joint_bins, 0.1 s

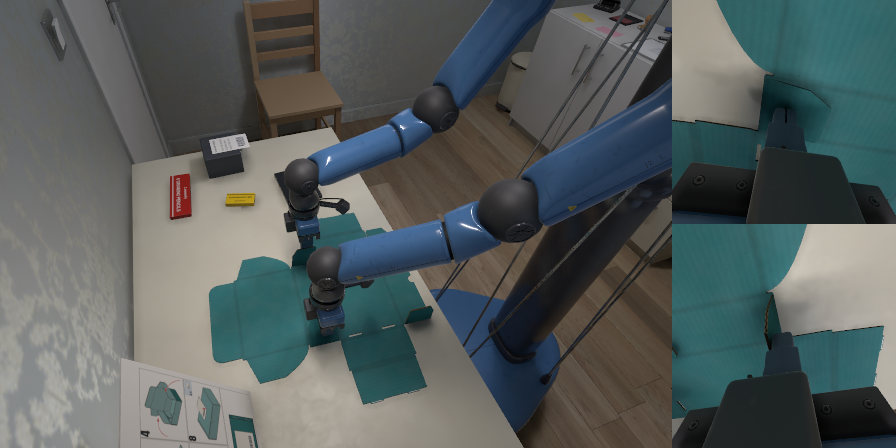R joints -10 29 53 0 -82 9, 588 -125 64, 0 -1 -100, 2 -100 1, 0. L joints -15 36 33 0 -68 16, 586 81 19, 1 0 -100, 1 -100 0, 0. Torso joints 801. Base. Camera 686 506 825, -18 -66 -73, -97 25 1

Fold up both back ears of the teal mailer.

126 131 118 128 136 130 0 131 117 154 128 114 125 14 128 128 128 128
